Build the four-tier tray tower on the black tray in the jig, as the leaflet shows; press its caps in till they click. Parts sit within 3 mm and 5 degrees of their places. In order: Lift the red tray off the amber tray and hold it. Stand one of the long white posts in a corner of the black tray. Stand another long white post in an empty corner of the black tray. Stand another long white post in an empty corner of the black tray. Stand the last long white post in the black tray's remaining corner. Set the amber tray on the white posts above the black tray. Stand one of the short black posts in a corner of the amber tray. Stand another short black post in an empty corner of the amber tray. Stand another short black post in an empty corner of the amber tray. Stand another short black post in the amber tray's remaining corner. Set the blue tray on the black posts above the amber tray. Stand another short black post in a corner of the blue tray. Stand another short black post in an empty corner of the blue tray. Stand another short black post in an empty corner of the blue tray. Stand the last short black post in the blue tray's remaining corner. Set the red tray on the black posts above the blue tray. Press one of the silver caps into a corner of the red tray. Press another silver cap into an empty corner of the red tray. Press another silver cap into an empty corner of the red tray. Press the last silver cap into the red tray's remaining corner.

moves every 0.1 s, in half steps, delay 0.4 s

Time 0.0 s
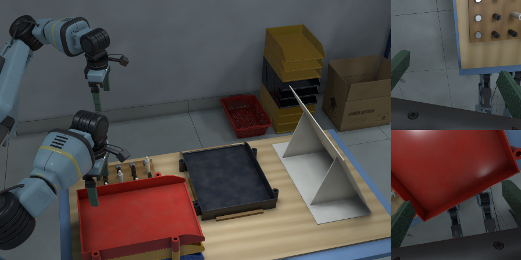C537 R436744500500600500490500400110e399702433 L422738603499600500491500400110e359696643

hold
R500494500 L500494500
R500480500e504502502 L500482500e494474497
R498464500500500498500e506496503 L498466500500500498500e489450493
R498452500e502482504 L498452500e487438491
R498444500500500498500e499472508 L498444500e489436489
R500446500e497468508 L500446500e491440491
R500454500e495466507 L500456498e493444493
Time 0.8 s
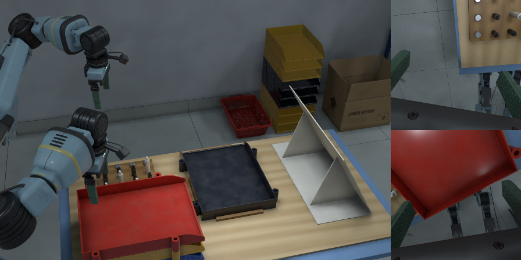C537 R436740500500600500490500400110e400702433 L422735603499600500491500400110e359694643

R500458500e493464507 L500458500500500498500e491446493
R500458502e491464507 L500456500e489446493
R498462500e491466507 L498462500e493448495
R500458500e489462507 L498460500e495444492
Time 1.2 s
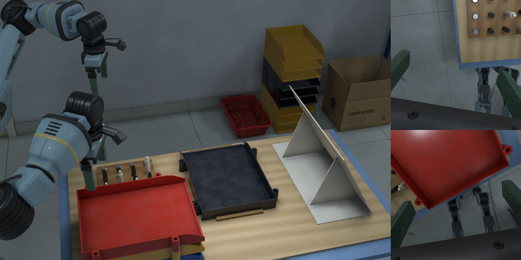C537 R435727500501600500490500401110e399694435 L422722603500600500491500400110e356678640

R502462500e485462508 L502462500e495442490
R502472500e485468510 L502472500500500502500e499444488
R502488500500500502500e487480507 L502486500e503454490
R504504500e494498505 L504502500500500502500
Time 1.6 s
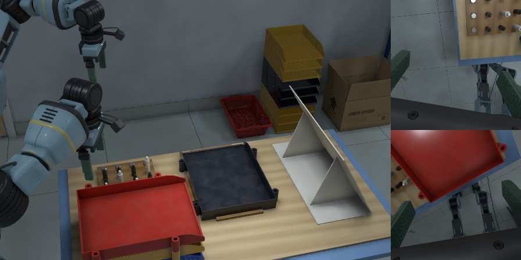C537 R435718500501600500490500400110e397686436 L422713603501600500491500400110e354665639

R504510500 L504506500500500502500
hold
R498492500500500500500
hold
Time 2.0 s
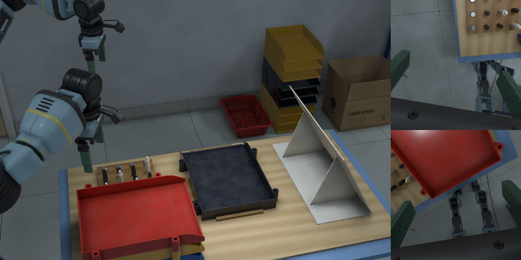C537 R436714500501600500490500400110e394681438 L422708603500600500491500400110e354657637

hold
L500500500 B499502499
B498504497
B496507494
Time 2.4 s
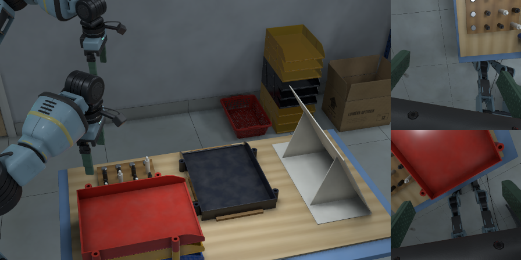C537 R436715500500600500490500400110e395682438 L422709603499600500491500400110e354656636

B495510492
B494513491
B492515489
B491518487
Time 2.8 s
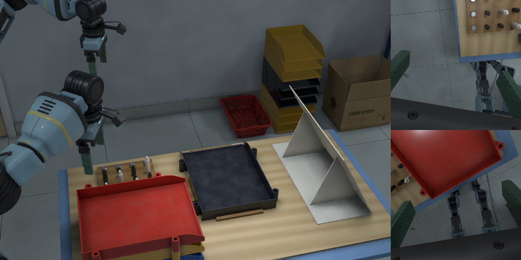C537 R435715500500600500489500401110e394682439 L423710603499600500491500400110e355656637

B490520485
R500498502 B489522483
B488525481
B487527479
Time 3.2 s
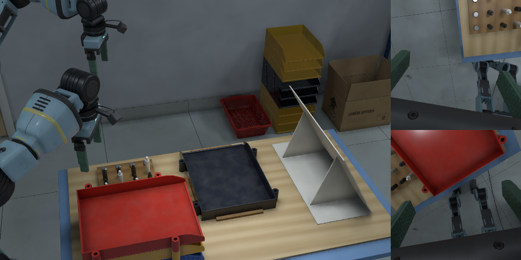C537 R433715503500600500486500401110e390682442 L423710606499600500488500401110e356656642

B486529478
B485531477
B484533475
B483535474
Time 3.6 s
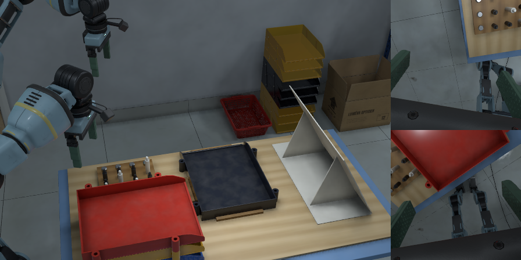C537 R428715507500600500481500402110e382682448 L424709611499600500482500402110e359656649

B482536473
B482537472
B482537472
B481538471
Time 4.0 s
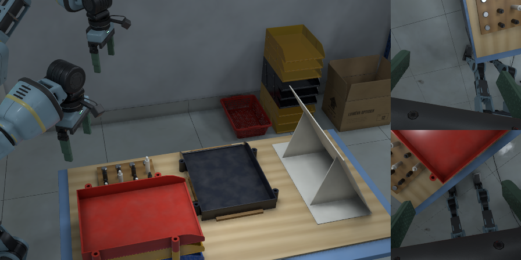C537 R422715513500600500474500404110e372682458 L426709617499600500475500403110e363656660

B481539471
B481540470
B481540470
B481540470
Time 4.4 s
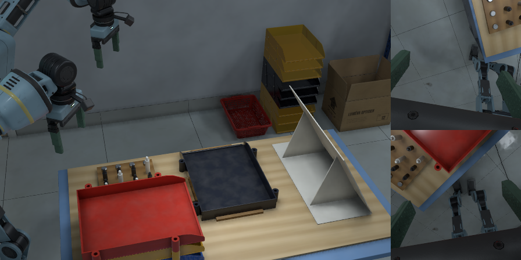C537 R416715521500600500466500406110e362682470 L428709624499600500467500406110e370656672

B481540470
B481540471
B481539471
B482538471
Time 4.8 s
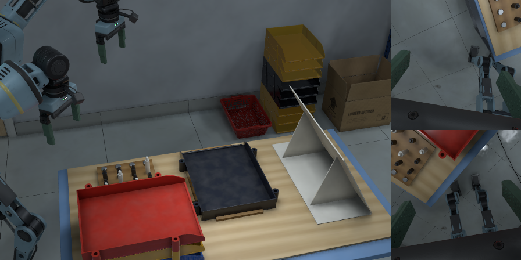C537 R409715531500600500456500410110e349682487 L432709632499600500457500410110e380656687

B482537472
B482536473
B483534474
B484532475
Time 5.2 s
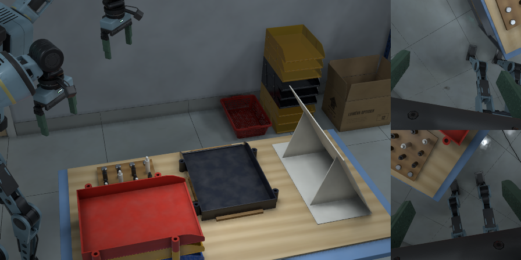C537 R405715539500600500449500414110e342682498 L435709638499600500450500413110e387656696

B485531477
B486530478
B487527480
B488525481
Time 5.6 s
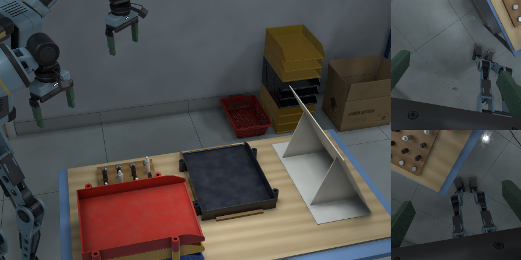C537 R400715548500600500442500418110e335682513 L440709644499600501443500418110e396656706

B489523483
B490520485
B491518487
B492515488
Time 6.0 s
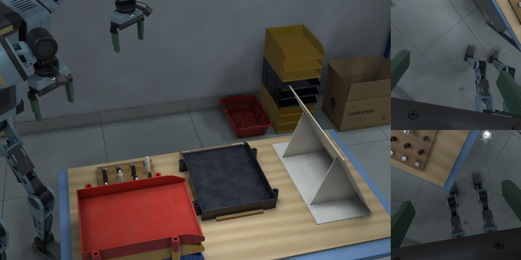C537 R398715555500600500437500422110e330682525 L443709649499600501438500421110e404656713

B493513490
B495510492
B496507494
B498504497
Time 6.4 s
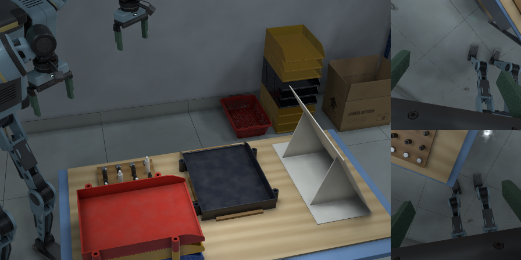C537 R397715560500600500434500425110e327682533 L446709651499600501435500424110e410656718

hold
B500502499
B501504497
B502507495
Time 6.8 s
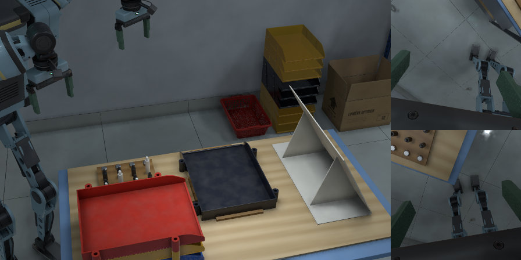C537 R396715562500600500432500427110e326682538 L447709653499600501433500426110e413656720

B503510493
B503513491
B504515489
B505518487
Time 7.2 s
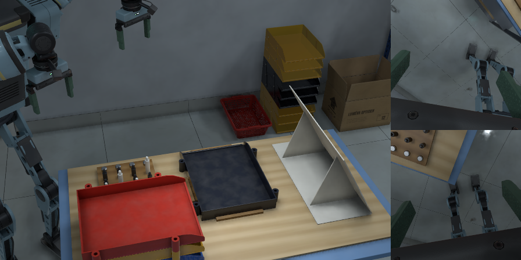C537 R396715562500600500432500427110e326682538 L448709652500600501433500426110e414656720

B506520485
B507523484
B507525482
B508527481
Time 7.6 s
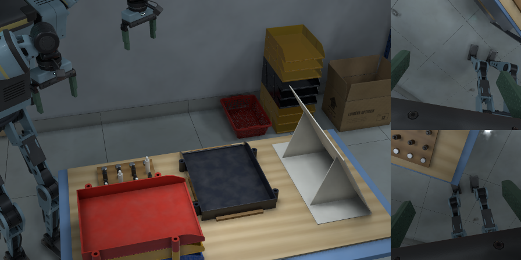C537 R399715563500600500429500430110e328682542 L454709651500600501430500429110e423656720

B508529479
B509531478
B510532476
B510534476
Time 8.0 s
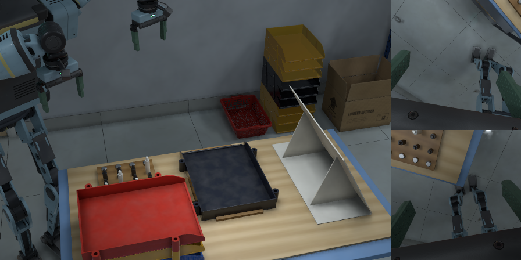C537 R405715564500600500425500434110e332682546 L464709649500600501426500432110e437656719

B510535475
B511536474
B512537473
B512539472
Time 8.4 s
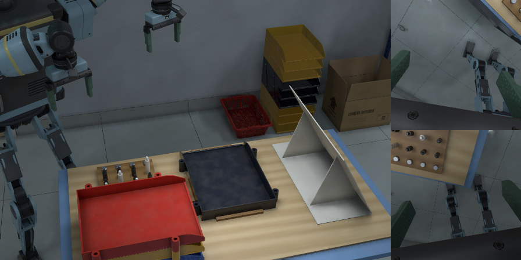C537 R410715564500600500421500438110e336682550 L475709645500600501422500437110e450656718

B512539472
B512539472
B511539472
B511539471
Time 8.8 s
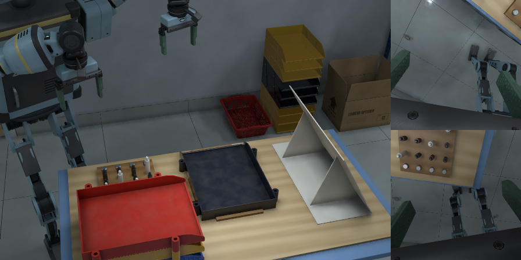C537 R419715564500600500416500446110e345682558 L491709639500600501417500444110e475656713

B512539472
B512538473
B511537473
B511536473
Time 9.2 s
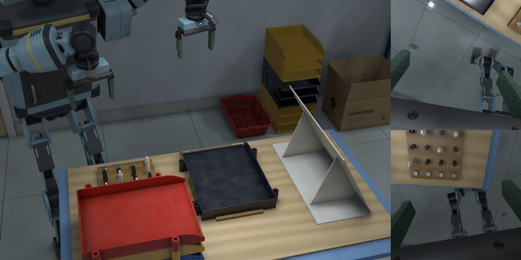C537 R427715564500600500412500453110e352682564 L505709632500600501412500452110e495656707

B511536474
B510535476
B510533477
B510531477
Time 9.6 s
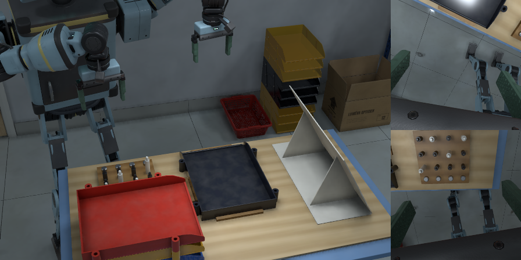C537 R434715562500600500408500460110e359682567 L517709624500600501409500459110e510656701

B509529478
B508527480
B507525482
B506523484
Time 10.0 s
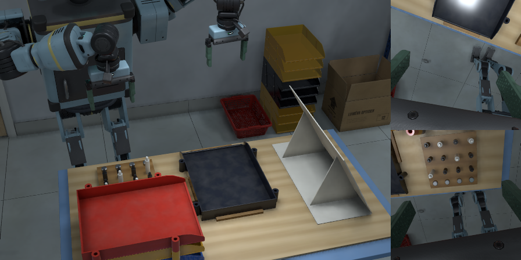C537 R442715560500600500405500468110e368682572 L529709615500600501406500466110e531656691

B506521485
B506519486
B505516488
B503513491
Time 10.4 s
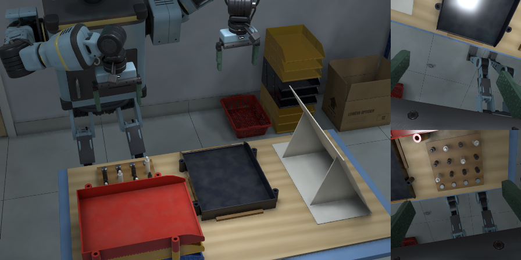C537 R446715559500600500404500473110e374682575 L537709609500600501404500472110e543656684

B502510493
B502508495
B502505496
hold
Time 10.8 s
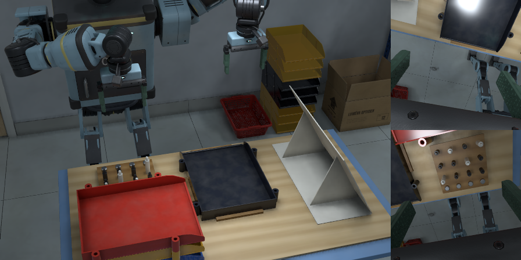C537 R450715557500600500403500477110e377682576 L542710604500600501403500475110e551656679

hold
hold
hold
hold
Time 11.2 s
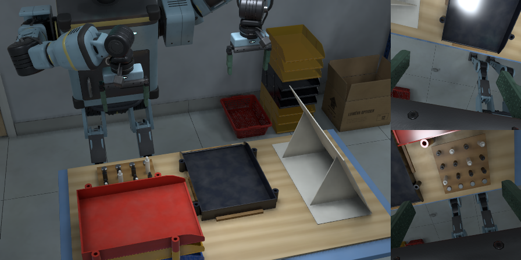C537 R451715557500600500403500478110e379682576 L544709602500600501403500476110e554656678

hold
hold
hold
hold
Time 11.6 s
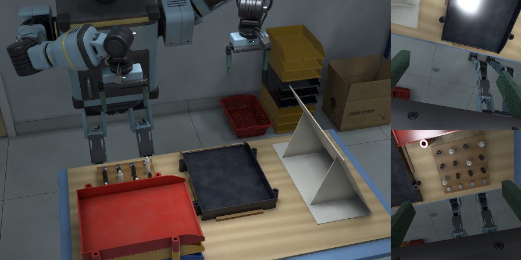C537 R450715557500600500403500478110e378682576 L543709602500600501403500476110e554656678

L500502500
L502506500498500502500
L504512502498498504500
L506518503497498506500
L506524503495498509500e512518515
L507532505493498513500e514520519
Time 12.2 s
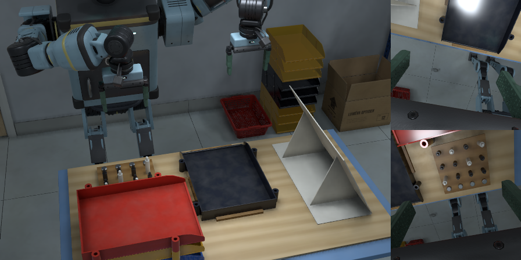C537 R450715557500600500403500478110e379682576 L543709602500600501403500476110e554656678

L505538506491496515500e518528522
L503544506490496517500e521536524
L499552506490496519500e522546524
L494556505488496521500e523550528
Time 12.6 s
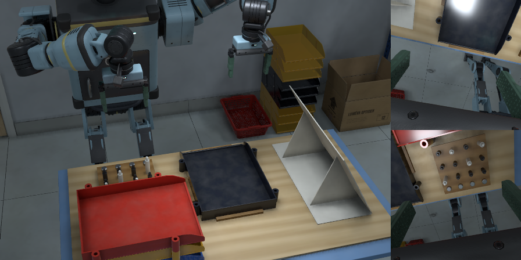C537 R450715557500600500403500478110e379682576 L545714603494600498403493475110e557661681

L492558503486496523500e521552530
L488560503486494523500e521560530
L486562503486494523500e521572530
L490558503486498523500e517572532
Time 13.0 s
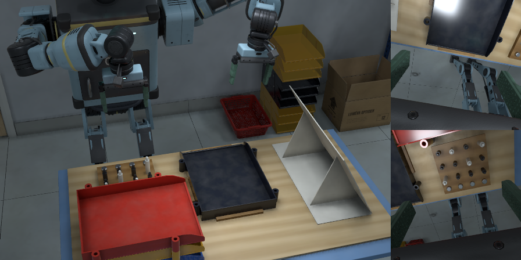C537 R450715557500600500403500478110e379682576 L545723604482598491406480473110e560667685

L494554503486500520500e513574529
L496550500487502515500e510578523
L492548497489504511500e505578512
L485544491489508511500e504574504
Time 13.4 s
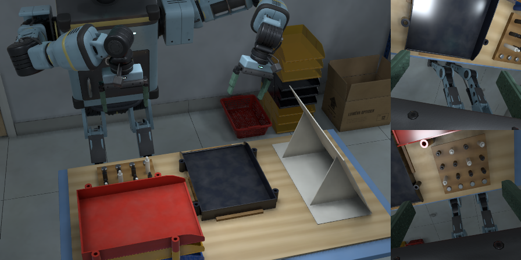C537 R450715557500600500403500478110e378682576 L542736604465592480412461473110e565681692

L476546484489512511500e499576494
L466548477489514509500e500574482
L453540469487518509500e497570472
L440532464487522507500e494566460
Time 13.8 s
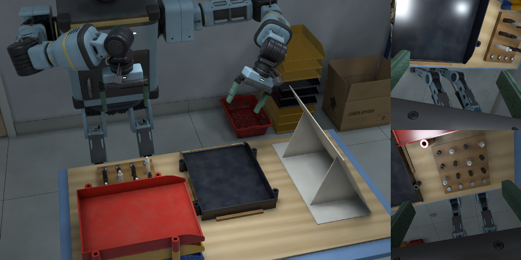C537 R450715557500600500403500478110e378682576 L541748604454584472417448479110e567697696

L428540463488524505500e493564448
L419530456486526503500e490556441
L413522454486530503500e487548433
L407516455486534501500e484540425
